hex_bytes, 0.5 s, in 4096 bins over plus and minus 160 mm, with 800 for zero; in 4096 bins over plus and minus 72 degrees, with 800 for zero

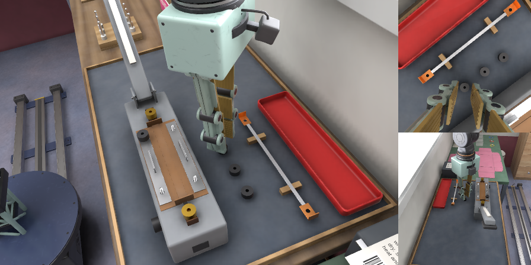R -7 405 381, 0 100 0, -44 0 -90, 27. Camera 1245, -8 72 69, 99 11 0

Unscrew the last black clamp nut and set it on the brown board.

7E981158A7FE7F9C3DD8F
